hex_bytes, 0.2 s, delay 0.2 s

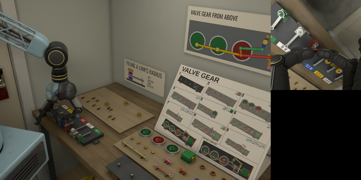R -284 552 856, 0 100 0, -100 0 4, 4, tips 0 -15 158, 30 105 171, 0 11 161, -30 105 171. Base. Camera 612, 1 44 90, 100 -1 0

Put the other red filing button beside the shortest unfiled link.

80080283D800800800FF3800800800800800800800800800800800800800800800
